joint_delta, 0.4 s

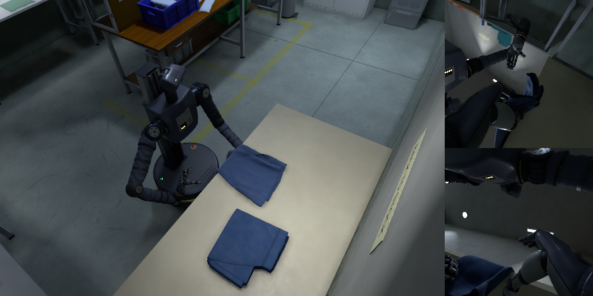R joints 48 64 -113 100 -134 -105 149, 359 -218 697, 68 65 34, -46 1 89, 96, tips 15 -11 123, 21 103 125, 3 104 125, -13 105 122, -28 103 103. L joints 9 13 -22 86 -41 67 -32, 490 7 679, 64 -52 57, 68 72 -10, 1, tips 16 -44 121, 20 -61 126, 4 -59 125, -13 -54 122, -28 -56 109. Torso joints 406. Base. Camera 1152 -858 2147, -42 48 -77, 80 59 -7

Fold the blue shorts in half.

R511477516450474489488500t500500501i500501500m500500500r500500499l500500500 L535516483465525558547499t503478489i499519492m500510496r500500499l501501500 B500500500
